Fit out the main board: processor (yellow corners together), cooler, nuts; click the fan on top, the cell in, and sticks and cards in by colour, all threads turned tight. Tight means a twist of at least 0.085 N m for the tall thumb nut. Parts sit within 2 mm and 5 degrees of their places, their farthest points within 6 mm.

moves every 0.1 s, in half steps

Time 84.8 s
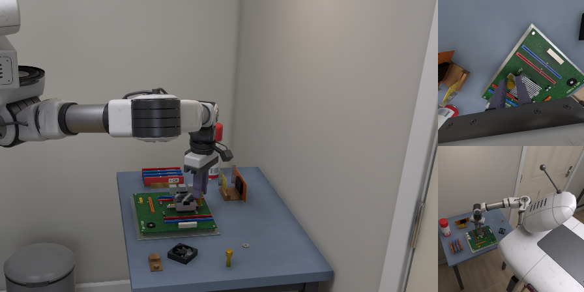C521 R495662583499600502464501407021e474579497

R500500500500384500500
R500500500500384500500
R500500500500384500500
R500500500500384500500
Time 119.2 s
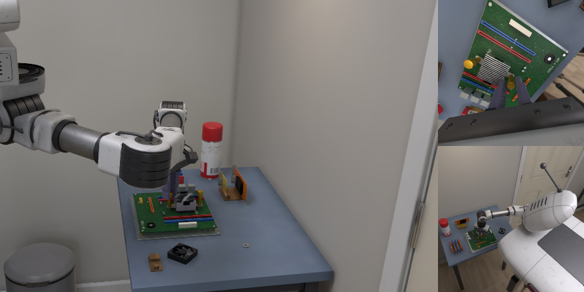C521 R475661578499600502453501412021e471598487

R500500500501384498500
R500500500501384498500
R500500500500384500500e501492498
R502500501500384500500
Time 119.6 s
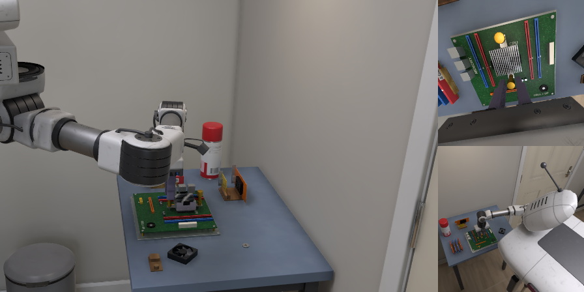C521 R475661578499600502535502406021e471597487

R502498501500384500500
R500496500501384498500
R500500500501384498500
R500502500501384498500e500498500
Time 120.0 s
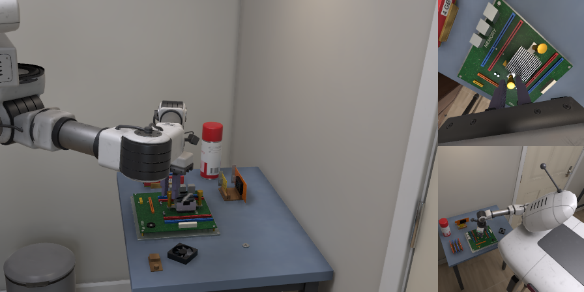C521 R475661578500600502593501464021e471595487

R500500500498384499500
R500500500498384499500
R500500500500384500500e500498500
R501500498500384500500
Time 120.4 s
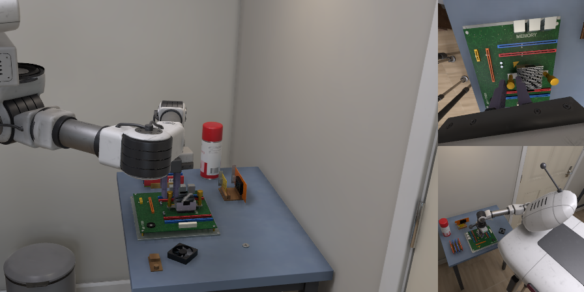C521 R475661578500600502589499546021e471594487

R501500498500384500500
R500500500500384500500
R499500502500384500500
R500500500500384500500e500500500
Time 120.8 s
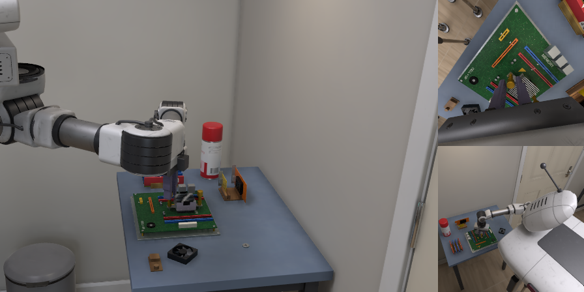C521 R475661578500600502525498597021e471592487

R500500500500384500500
R500500500500384500500
R500500500500384500500
R500500500500384500500
